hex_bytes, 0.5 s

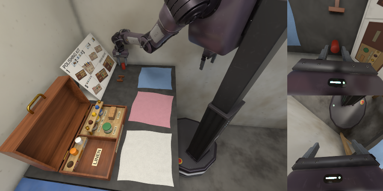R 399 575 787, 0 100 0, -80 0 -60, 110. L -197 637 931, 1 100 5, -99 0 13, 42. Base. Camera 1508, -4 74 67, 100 5 0

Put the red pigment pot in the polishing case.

80080080080080080000081080A817800800800FA8800800800
